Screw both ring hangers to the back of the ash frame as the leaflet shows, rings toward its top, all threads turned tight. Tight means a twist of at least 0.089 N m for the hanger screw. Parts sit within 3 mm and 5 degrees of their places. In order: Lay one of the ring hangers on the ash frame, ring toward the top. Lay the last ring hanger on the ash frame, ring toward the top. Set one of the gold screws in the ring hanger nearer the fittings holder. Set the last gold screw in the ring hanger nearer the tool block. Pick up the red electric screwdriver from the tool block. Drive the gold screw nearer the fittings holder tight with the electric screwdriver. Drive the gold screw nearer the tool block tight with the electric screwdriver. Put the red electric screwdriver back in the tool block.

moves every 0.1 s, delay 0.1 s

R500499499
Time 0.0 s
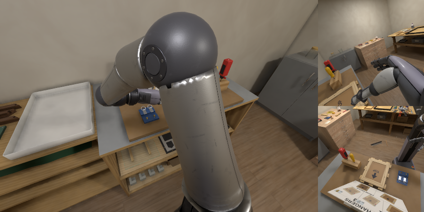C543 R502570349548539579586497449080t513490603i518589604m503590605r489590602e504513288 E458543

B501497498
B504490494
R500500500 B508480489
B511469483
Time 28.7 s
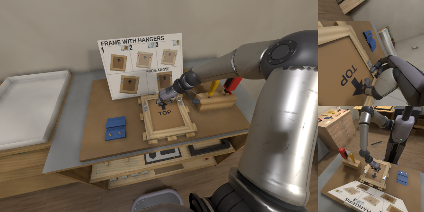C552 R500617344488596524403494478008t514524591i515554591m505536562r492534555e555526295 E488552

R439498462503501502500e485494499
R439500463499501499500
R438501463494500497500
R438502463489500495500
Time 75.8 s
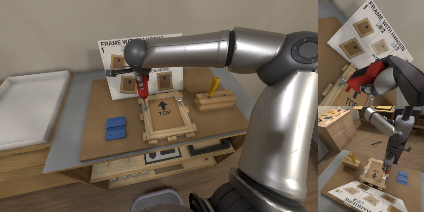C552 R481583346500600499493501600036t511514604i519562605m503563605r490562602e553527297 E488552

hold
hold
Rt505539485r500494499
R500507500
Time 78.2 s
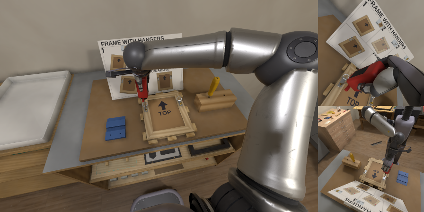C552 R481585346500600498497502600035t515514605i517562605m503562605r489560602e552527297 E488552

R500506499500501500500
R500506500
R500506500
hold
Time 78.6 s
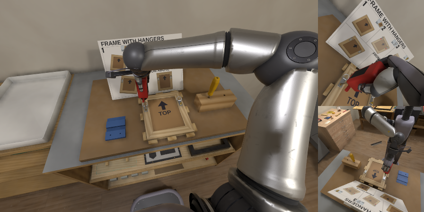C552 R481585346500600499497501600035t513514604i517562605m503562605r489560602e552527297 E488552

hold
R500506500
hold
R499506499
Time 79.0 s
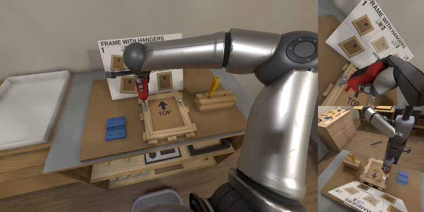C552 R481585346500600499497501600035t513514604i517562605m503562605r489560602e552527297 E488552

R499506499499501500500t500539485
R499507499
hold
Rt511539486i500482495r501492498
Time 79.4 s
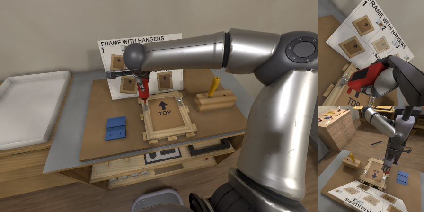C552 R480586346499600499497501600035t503514603i517560605m504563605r490564602e552527297 E488552

R500499500500500500500t515539486r500492498
Rt518539486i499484495m499485496
Rt520538486m498484495
hold
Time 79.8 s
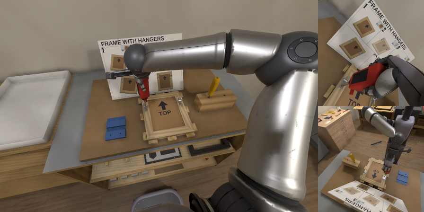C552 R480586346498600500495500600034t501515603i520559605m506565605r489562602e553527297 E488552

Rt521539485i497483495
hold
Rt522540484m498483495
R500499499500499499500
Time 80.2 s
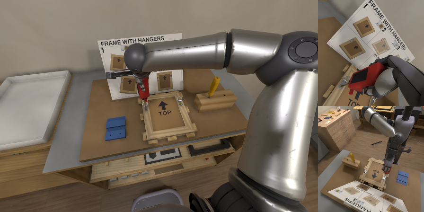C552 R480585346499600500495500600035t503515603i519560605m505565605r489562602e553527297 E488552

R500499499500496499500t523540484
R500498499500490499500
R500498498500485500500
R500498498500482500500
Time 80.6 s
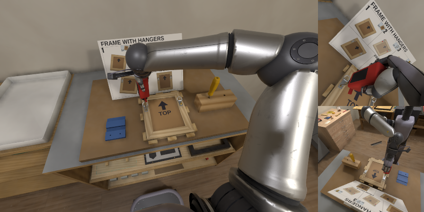C552 R480585346499600499486500599036t507514604i519560605m505564605r489561602e555528297 E488552

R499497497500480500500t519541483i498481494m498484495
R499497497500479499500e515511502
R499497497500479499500i498478493m499485495r501496499
R499497498500479500500
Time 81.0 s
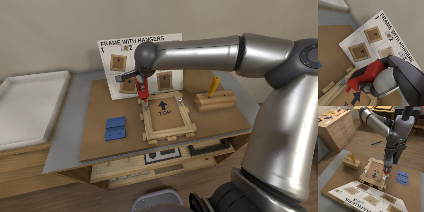C552 R481585345500600499463501593036t516515604i518563606m503563605r489557601e560532297 E488552

R499497498500480500500t508539484m500486496r501498500
R499497498500483500500
R499497498500487500500t502537485i500475493r501499500
R499497498500492500500t499537485i500475492r501499500
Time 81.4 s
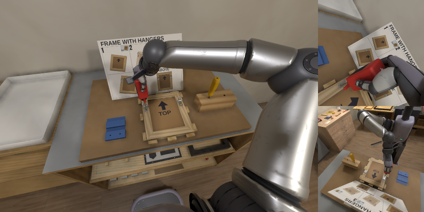C552 R481585345500600499443501582034t524516604i516564605m503561605r489553601e564535297 E488552

Rt497536485i500474492r501501501
Rt495536486r501503501
Rt494536486r501504501
hold
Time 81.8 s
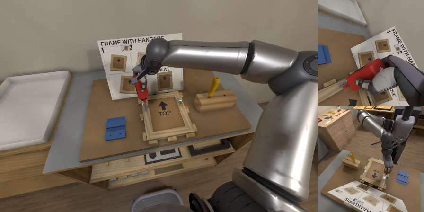C552 R481585345500600499439500579033t524516604i516564606m502561605r489553601e565536297 E488552

Rt493536485r502503501
Rm501487495r502501500
Rt493536485
R499499498m501486495r502498500
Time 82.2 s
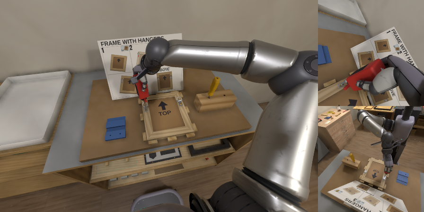C552 R481585345500600499439501579035t519516604i516564606m503563605r488555601e564535297 E488552

hold
Rt497537485i500475492r503496499
hold
hold
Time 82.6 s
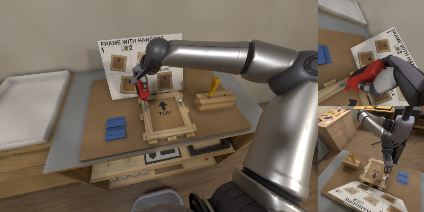C552 R481585345500600499439501579035t515515604i516563605m503563605r488556602e564535297 E488552

R499498498499498500500
R500497498499496500500t498537486i500476493r503495498
R500496498499495500500
R500495498500495500500
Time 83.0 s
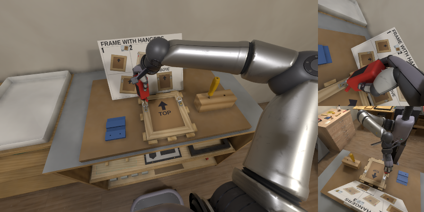C552 R481585345500600499437501578036t513515604i517563605m504563605r488557602e565536297 E488552

R499495498500496500500
R499495499
R499496499
hold
